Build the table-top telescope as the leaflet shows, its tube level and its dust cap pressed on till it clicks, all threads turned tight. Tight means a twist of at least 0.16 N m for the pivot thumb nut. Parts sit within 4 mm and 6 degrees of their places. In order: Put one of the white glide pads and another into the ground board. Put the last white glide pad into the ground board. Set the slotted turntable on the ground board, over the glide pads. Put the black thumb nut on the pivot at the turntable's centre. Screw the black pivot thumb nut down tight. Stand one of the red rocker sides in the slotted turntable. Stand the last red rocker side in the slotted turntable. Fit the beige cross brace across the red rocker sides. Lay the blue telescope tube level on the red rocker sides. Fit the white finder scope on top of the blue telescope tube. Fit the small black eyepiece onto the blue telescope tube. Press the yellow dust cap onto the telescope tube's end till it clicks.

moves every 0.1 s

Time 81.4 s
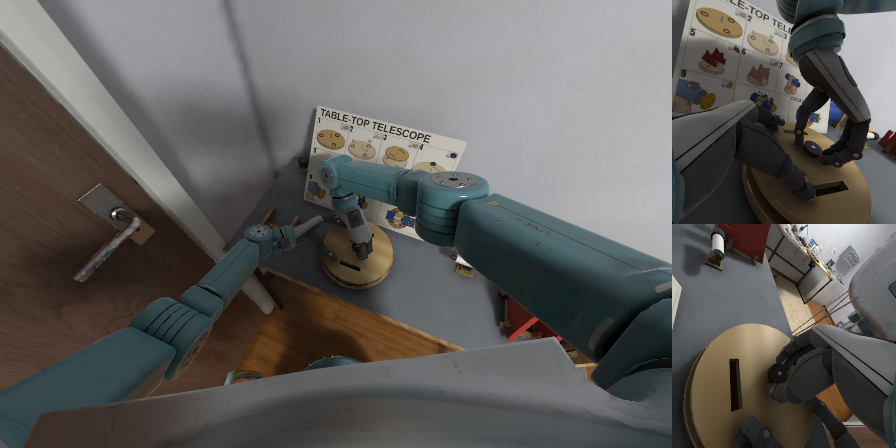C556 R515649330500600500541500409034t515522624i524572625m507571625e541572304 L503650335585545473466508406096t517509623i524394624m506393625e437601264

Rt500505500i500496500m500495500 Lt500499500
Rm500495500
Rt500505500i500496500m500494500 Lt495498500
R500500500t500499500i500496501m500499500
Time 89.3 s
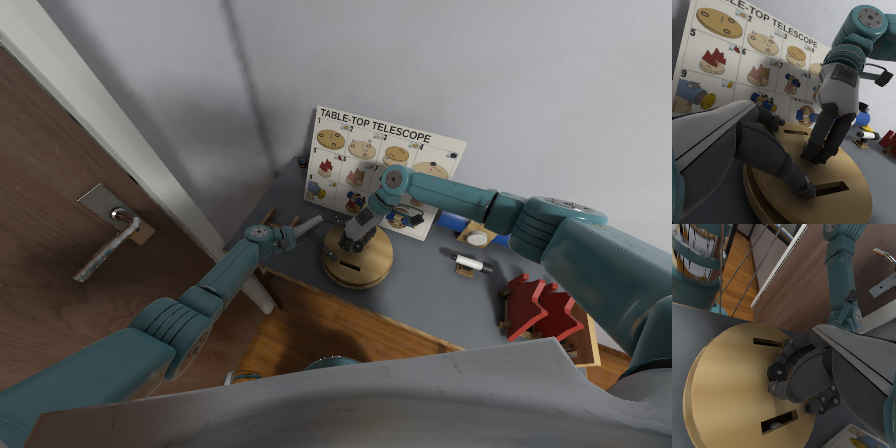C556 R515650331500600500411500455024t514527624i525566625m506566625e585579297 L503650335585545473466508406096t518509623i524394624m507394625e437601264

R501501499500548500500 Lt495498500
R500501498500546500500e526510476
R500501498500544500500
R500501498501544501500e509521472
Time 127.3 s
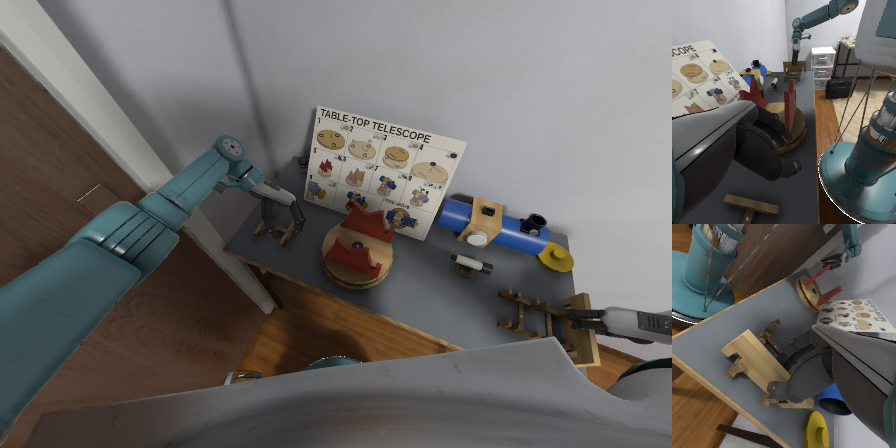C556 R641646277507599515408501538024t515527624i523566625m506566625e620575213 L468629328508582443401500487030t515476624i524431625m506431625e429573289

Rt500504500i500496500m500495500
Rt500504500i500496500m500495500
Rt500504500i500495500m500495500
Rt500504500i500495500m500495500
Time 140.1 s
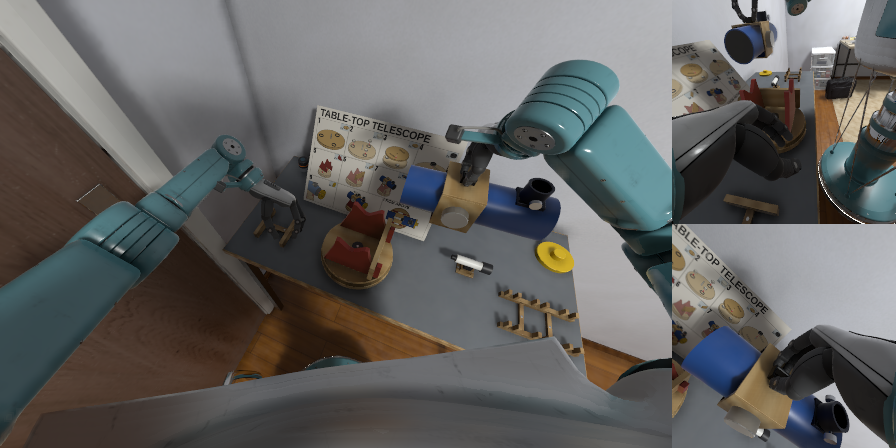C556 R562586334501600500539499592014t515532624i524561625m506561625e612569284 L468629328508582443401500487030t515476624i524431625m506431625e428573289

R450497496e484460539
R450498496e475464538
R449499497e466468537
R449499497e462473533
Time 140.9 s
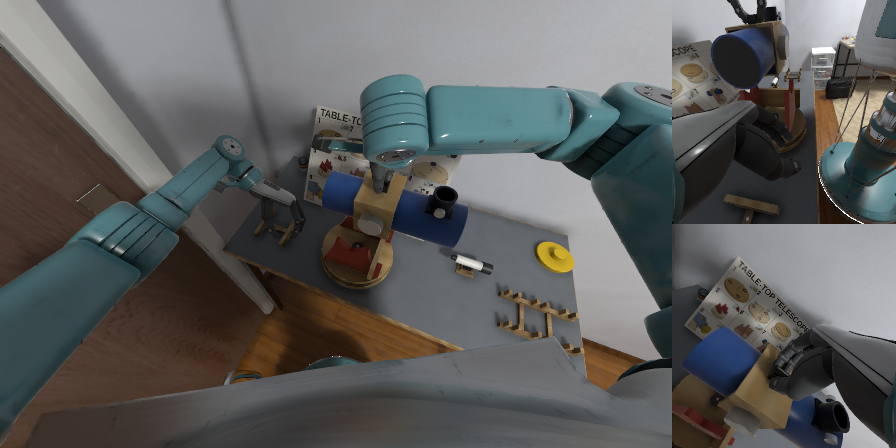C556 R519588331501600500539500592014t515532624i524561625m506561625e582544311 L468629328508582443401500487030t515476624i524431625m506431625e428573289

R481510498e482485506
R494508499e494491502
Re499496500
hold
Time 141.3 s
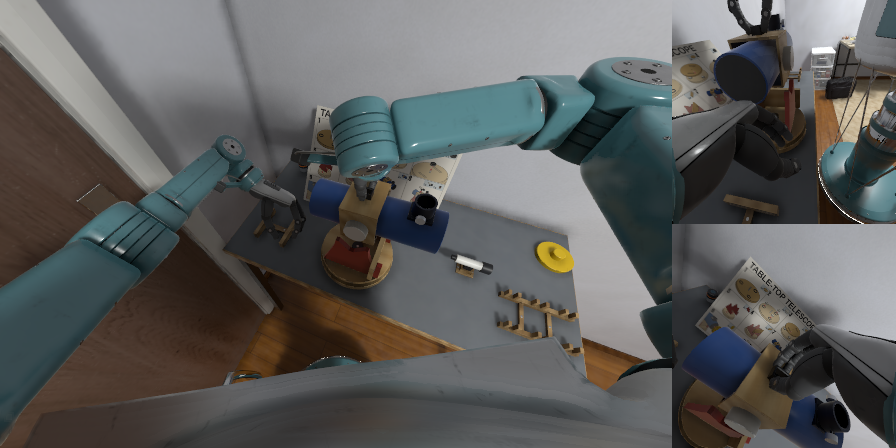C556 R514592331500600500539500592014t515532624i524561625m506561625e577540313 L468629328508582443401500487030t515476624i524431625m506431625e429573289

hold
hold
hold
hold
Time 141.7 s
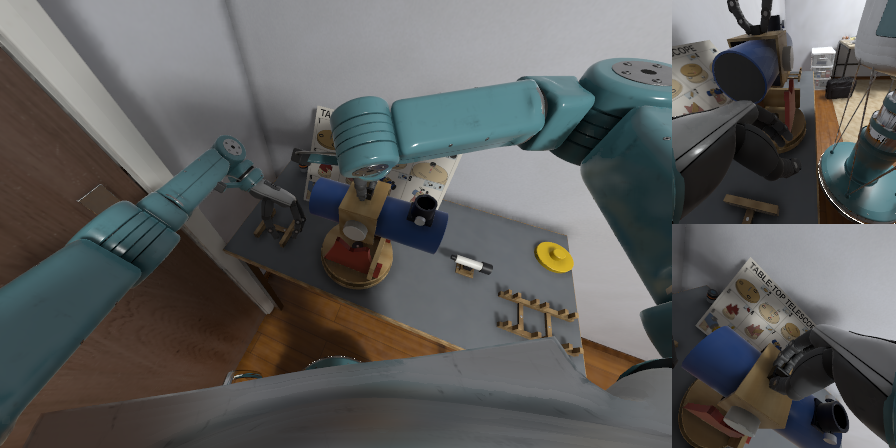C556 R514592331500600500539500592014t515532624i524561625m506561625e577540313 L468629328508582443401500487030t515476624i524431625m506431625e429573289

R500497499
hold
hold
hold
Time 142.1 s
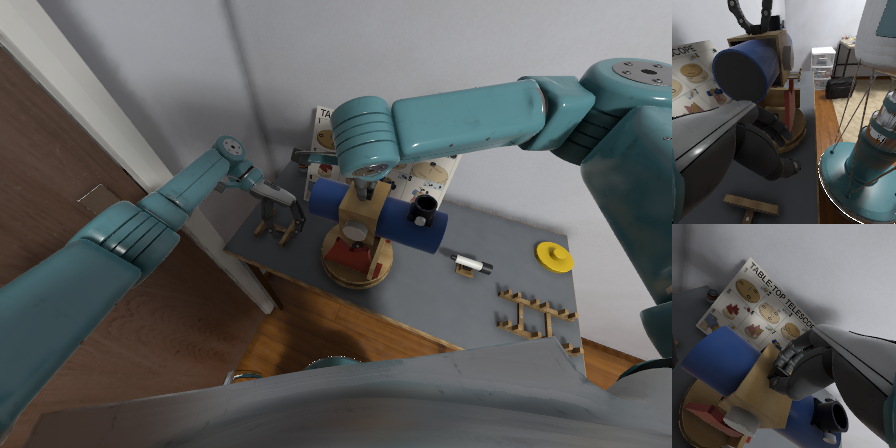C556 R514592331500600500539500592014t515532624i524561625m506561625e577540313 L468629328508582443401500487030t515476624i524431625m506431625e429573289

R500503500501500501500e501499500
R500508499501500502500e502499500
R500512500501500502500e501496500
R500513500e498494500
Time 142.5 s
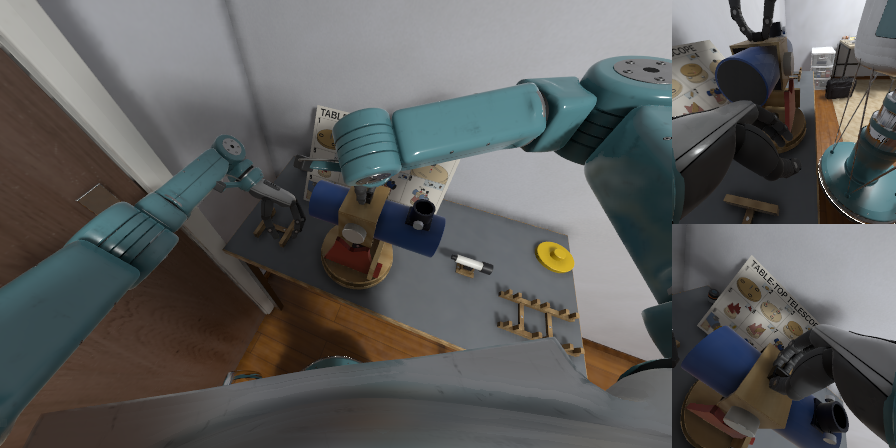C556 R514595330498600501539500592014t515532624i524561625m506561625e577540312 L468629328508582443401500487030t515476624i524431625m506431625e428574288

R500512500e497491501
R500513499e497497501
R500513500e498505500
R500513500e498507500
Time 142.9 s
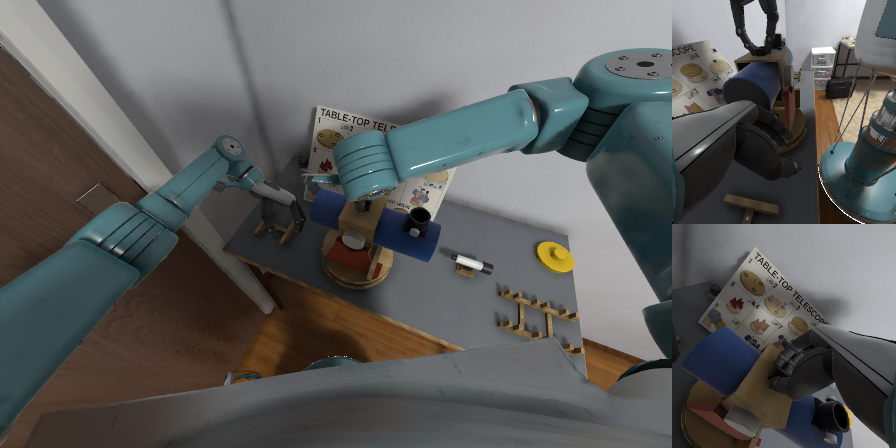C556 R514601330498600501539499592014t515532624i524561625m506561625e576539313 L468629328508582443401500487030t515476624i524431625m506431625e428573288

R500511500
R500508500
R500503500
hold
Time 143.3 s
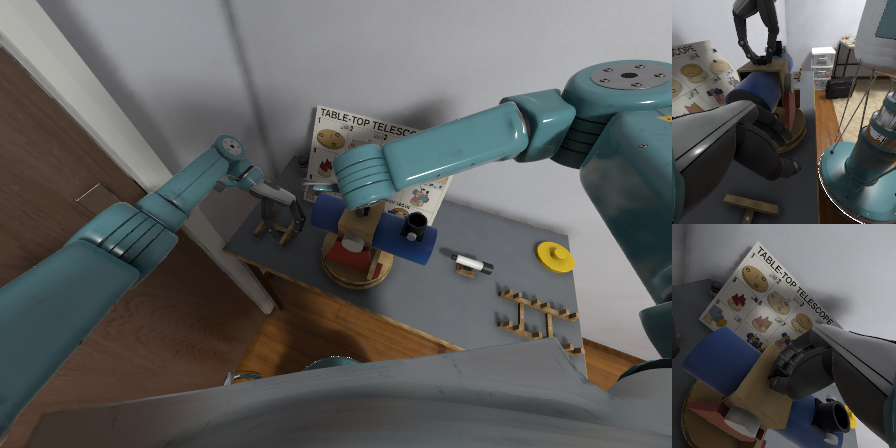C556 R514606331498600502539499592013t515532624i524561625m506561625e576541313 L468629328508582443401500487030t515476624i524431625m506431625e428574289

hold
R500500499
R500502499t502521493i498488496m500491497 L500499500
R500502499500501500500t501507498i499496499m500497499 L499494501
Rt500499500i500501500m500501500 L498488504
Rt500499500i500501500m500501500 L500478510501498500500
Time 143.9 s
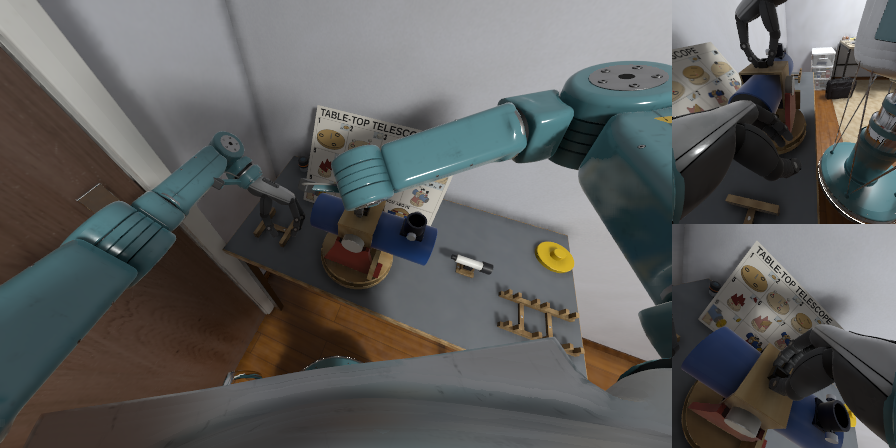C556 R514606331498600502540499592016t515531624i524562626m506562625e576541313 L467626329508582443401500487030t515476624i524431625m506431625e427573289

Rt500499500i500502500m500502500 L503470517501495500500
Rt500498500i500502500m500502500 L508466523501487501500
R501500500t500494500i500506500m500506500 L514464528501478501500
R500495500t500487500i500513499m500513500 L516467528502474501500
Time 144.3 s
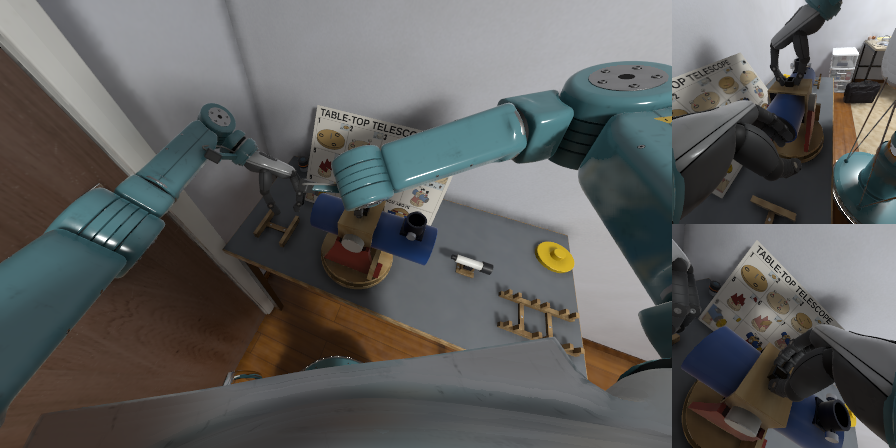C556 R514606331498600502540499592019t515530624i524564626m506564625e576541313 L470614337515583446404499473030t515476624i524431625m506431625e425569290

R500488502t500487500i500512499m500513500 L516470527502473501500e483499496
R499481512500497503500t500494500i500506500m500505500 L516472526502472502500e484498496
R497477525500493507500t500499500i500500501 L516472525502472502500
R495481541501489512500t500501500i500498500 L516471525502472501500
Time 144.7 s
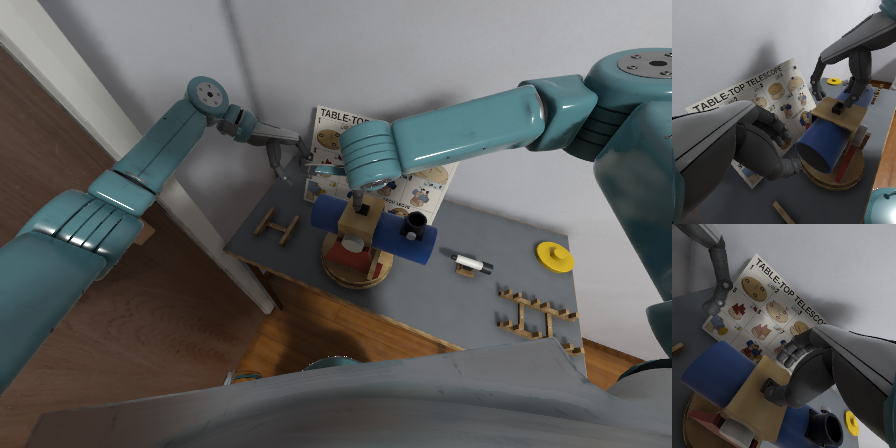C556 R513599336493600501536501593042t515518624i524576626m506575625e580538312 L479600350534585460426498433030t515476624i524431625m506431625e419568289

R495486554501486516500t500501500e527497491 L515469525502473500500
R497490560501484518500e527502490 L513469523502476500500
R500492561502483519500e523508490 L511471521501479501500
R512494554502482520500e525511488 L507478515501485501500
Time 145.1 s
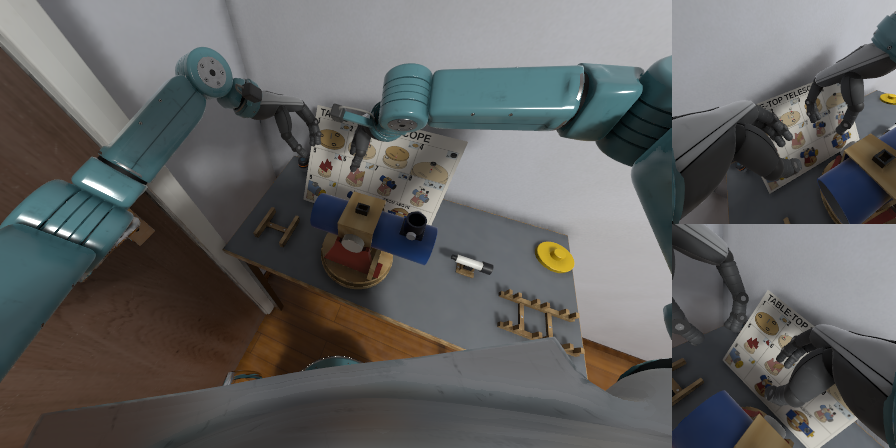C556 R511594360469595498512507599040t515519624i524574625m506575625e590538308 L485587361545586477454499411030t515476624i524431625m506431625e418564290

R525494542502482521500 L504486509501491500500
R537496509502483521500 L502494504
R542498477502484519500 L501497501
R537499462502487516500
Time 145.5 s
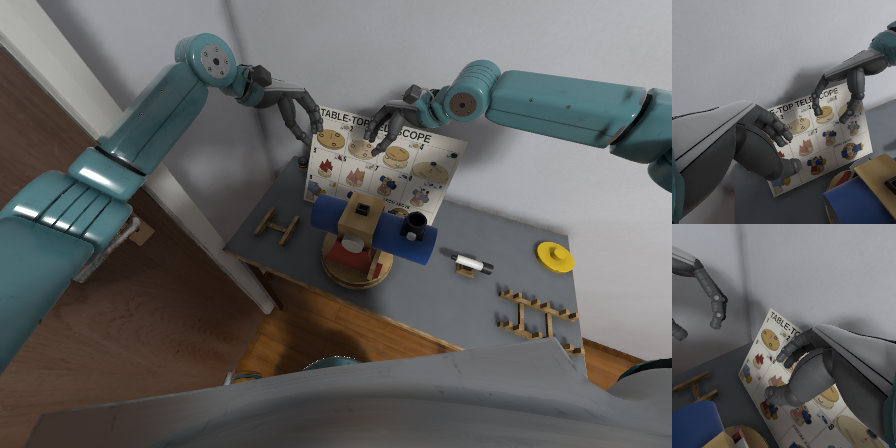C556 R524592365445583488485504599040t515519624i524574625m506575625e608543297 L486583364546587481462500408030t515476624i524431625m506431625e418562291

R528500463501490513500
R518501472500493508500
R510501482500495504500
R504501491
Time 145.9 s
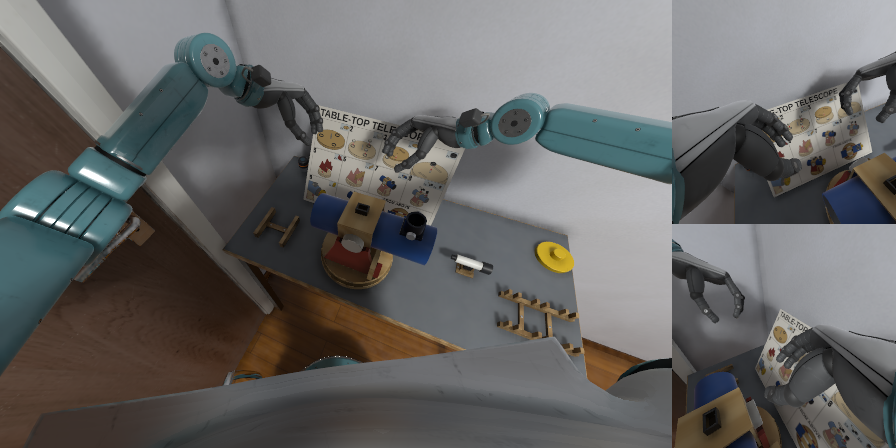C556 R532591353436575483474500596040t515519624i524574625m506575625e619546285 L486583364546587481462500408030t515476624i524431625m506431625e418562291

hold
R499501499499500501500
hold
R500500500
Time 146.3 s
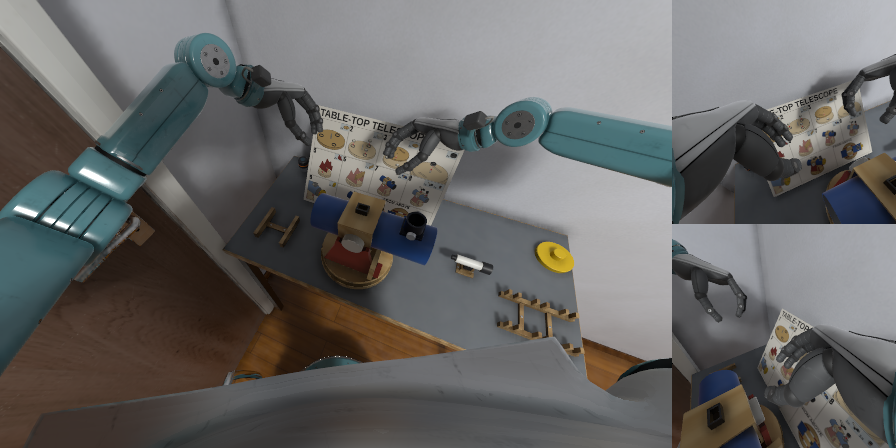C556 R532591352435574482473500596040t515519624i524574625m506575625e619546285 L486583364546587481462500408030t515476624i524431625m506431625e418562291

hold
Le506507499
Le514514498
Le518517498
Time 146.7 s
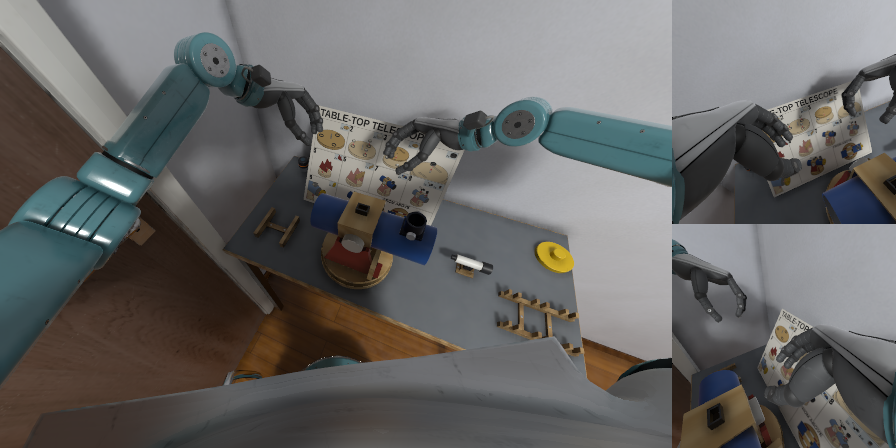C556 R532591352435574482473500596040t515519624i524574625m506575625e619546285 L486583364546587481462500408030t515476624i524431625m506431625e421565291

Le519516498
Le520515498
Le522513498
Le523511498
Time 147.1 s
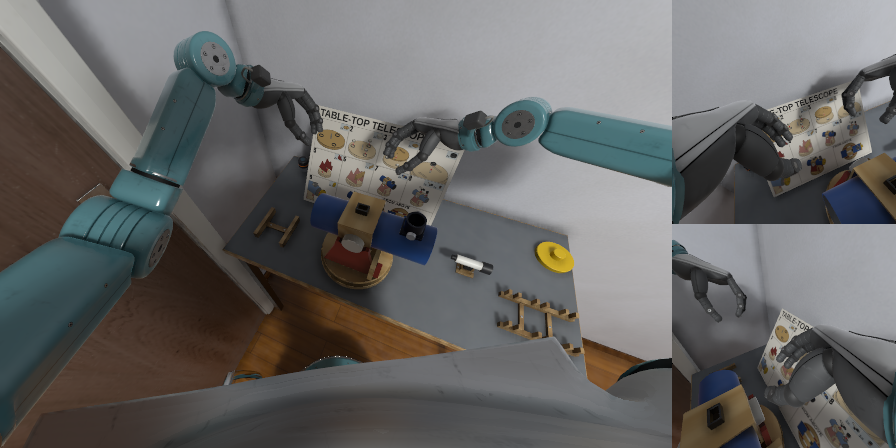C556 R532591352435574482473500596040t515519624i524574625m506575625e619546285 L486583364547586481462500408030t515476624i524431625m506431625e430571290

Le518507498
hold
hold
L500500500
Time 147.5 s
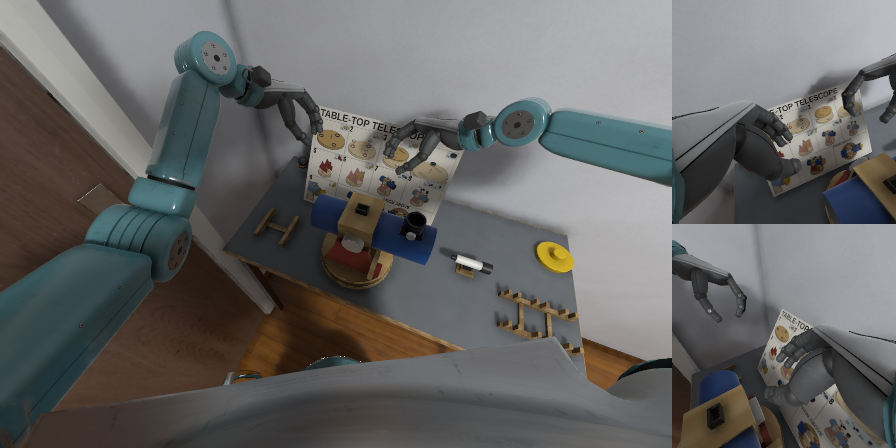C556 R532591352435574482473500596040t515519624i524574625m506575625e619546285 L486583364546587481462500408030t515476624i524431625m506431625e434573289

hold
Re500510498
Re499517497
Re499519496
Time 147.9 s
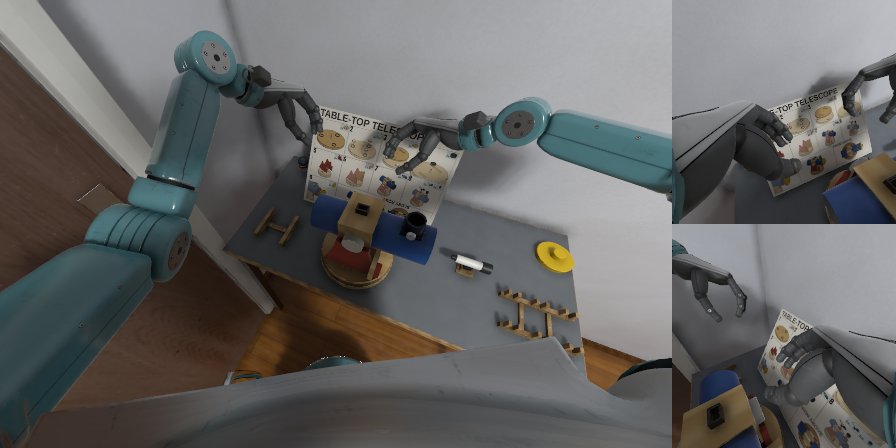C556 R532591352435574482473500596040t515519624i524574625m506575625e619550284 L486583364546587481462500408030t515476624i524431625m506431625e434574289

Re498519496
Re497520496
Re496519497
Re495520497
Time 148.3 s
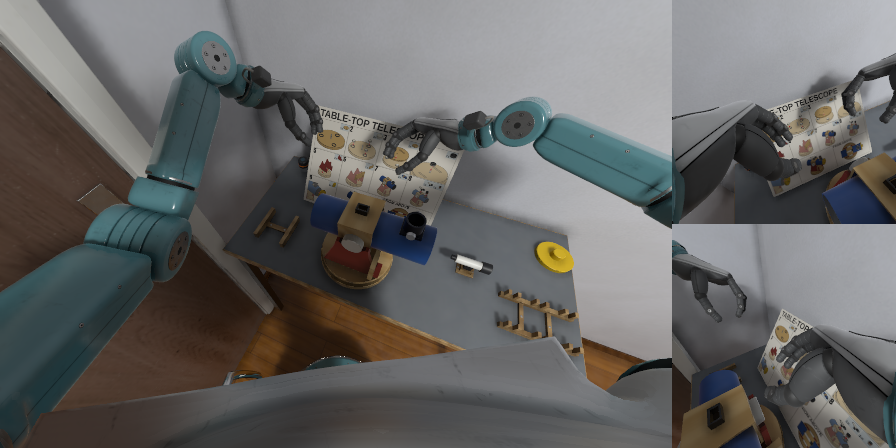C556 R532591352435574482473500596040t515519624i524574625m506575625e618558282 L486583364546587481462500408030t515476624i524431625m506431625e434573289

Re494522497
Re492523497
Re490524497
Re488525497
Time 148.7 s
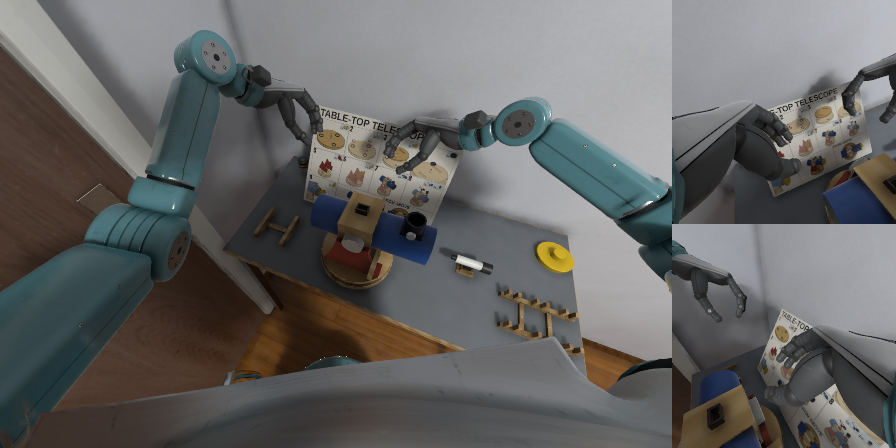C556 R532591352435574482473500596040t515519624i524574625m506575625e615568281 L486583364546587481462500408030t515476624i524431625m506431625e434573290

Re486526497
Re486523497
hold
hold
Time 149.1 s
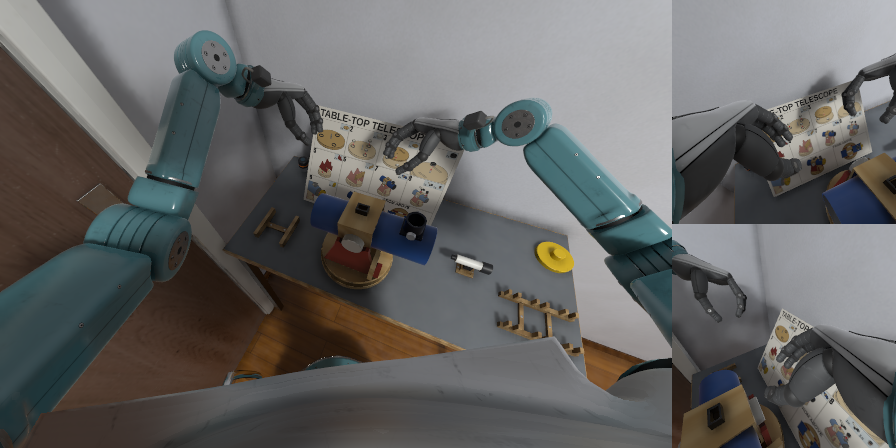C556 R532591352435574482473500596040t515519624i524574625m506575625e610577280 L486583364546587481462500408030t515476624i524431625m506431625e434573290

hold
B500500498
B500500489
B500500477
B500501465
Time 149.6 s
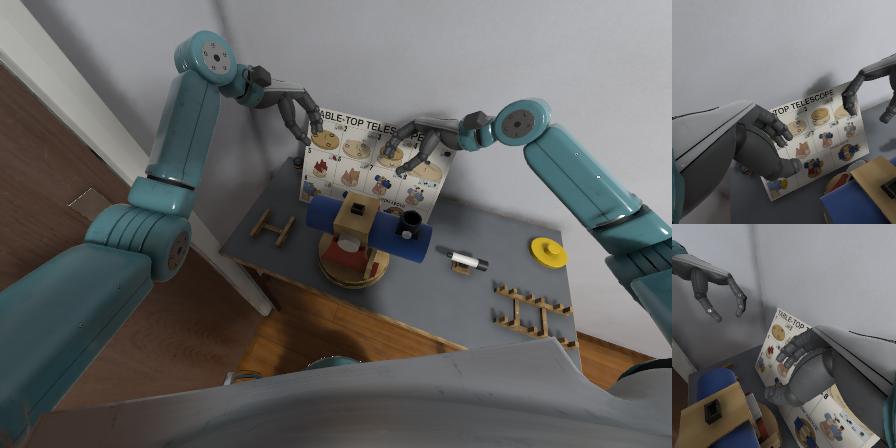C556 R532591352435574482473500596040t515519624i524574625m506575625e611576278 L486583364546587481462500408030t515476624i524431625m506431625e435573290

B500501454
B500501444
B500501437
B500501432
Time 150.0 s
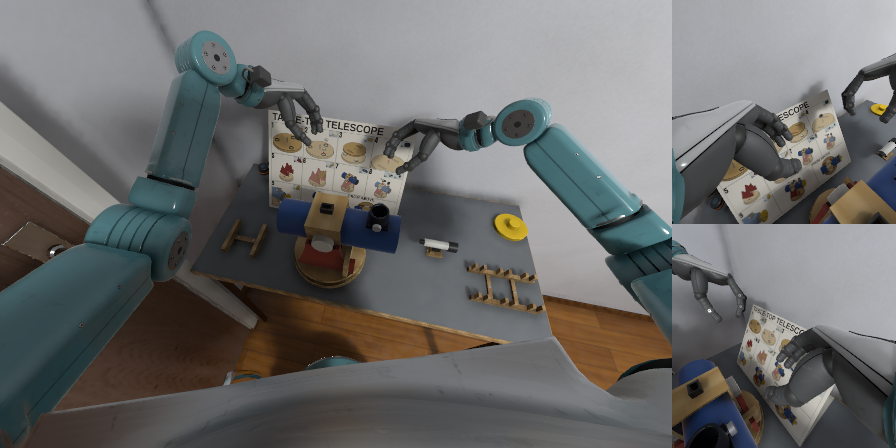C556 R532591352435574482473500596040t515519624i524574625m506575625e610576280 L486583364546587481462500408030t515476624i524431625m506431625e434573289

B500501428
B500501426
B500501428
B500501431
